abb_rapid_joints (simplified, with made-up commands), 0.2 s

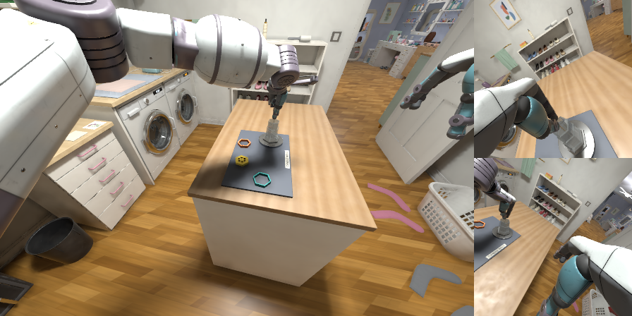R joints 94 65 -27 119 -109 102 -142, 647 -377 305, 0 0 -100, 100 0 0, 119, tips 21 -14 152, 30 130 154, 6 130 155. L joints 140 18 -111 84 66 -65 83, 911 -46 159, 11 -1 -99, -99 -12 -10, 0, tips 21 -46 153, 25 -65 155, 9 -54 86. Torso joints 374. Camera 238 13 472, 74 12 -66, 16 -99 0
T_ROB_R: MoveAbsJ [94.4,65.5,-26.7,119.1,-108.9,101.5,-141.8], v10, fine, tool0;
T_ROB_R: g_MoveTo 119.0;
T_ROB_R: Set_thumb [21.3,-13.5,151.9];
T_ROB_R: Set_index [30.0,129.6,153.6];
T_ROB_R: Set_middle [5.7,130.2,154.5];
T_ROB_L: MoveAbsJ [140.0,17.6,-111.0,83.9,65.9,-64.8,82.7], v10, fine, tool0;
T_ROB_L: g_MoveTo 0.0;
T_ROB_L: Set_thumb [21.3,-46.4,153.2];
T_ROB_L: Set_index [24.9,-65.2,155.3];
T_ROB_L: Set_middle [8.8,-54.4,85.5];
Set_torso [374.1];

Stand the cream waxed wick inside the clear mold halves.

T_ROB_L: MoveAbsJ [139.7,17.5,-111.0,83.8,65.6,-64.7,82.9], v20, fine, tool0;
T_ROB_L: Set_thumb [22.0,-51.2,151.9];
T_ROB_L: Set_index [25.6,-62.4,154.3];
T_ROB_L: Set_middle [8.8,-54.4,85.4];
